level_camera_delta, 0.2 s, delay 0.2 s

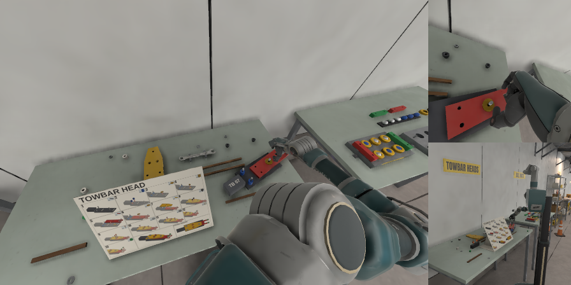R 298 643 462, -14 99 3, 13 -1 99, 29, tips 16 17 107, 16 77 107, 7 43 74, -10 40 66, -21 39 60. Base. Head -45 50. Camera 752, 0 77 64, 100 0 0

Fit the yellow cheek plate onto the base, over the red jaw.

R500453500499500500499t500500500i500500500m500500500r500500500l500500500 B500500500
